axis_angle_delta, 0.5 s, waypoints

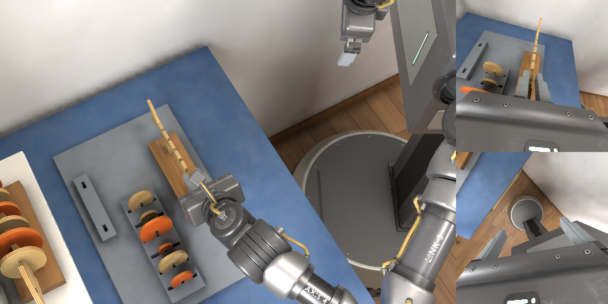R 275 62 388, 1 -23 -97, -9 -97 23, 110. L 552 241 142, 40 -72 -57, -87 -49 0, 14. Base. Camera 495 737 1277, -1 -44 -90, -100 0 1

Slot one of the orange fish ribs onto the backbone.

right position: 0.0 0.0 0.0
left position: -0.1 2.7 2.6; rotation: 0.06 0.24 0.97 8.4; gripper: 1.7
base: 0.0 0.0 0.0
